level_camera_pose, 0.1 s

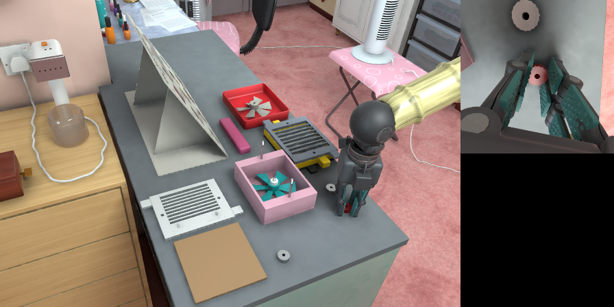R 283 686 623, -1 100 0, 100 0 -8, 20. Base. Camera 705, 1 65 76, 100 -2 0
R571671406499600500600500492020 B500500500

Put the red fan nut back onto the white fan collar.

R571669406499600500600500492000
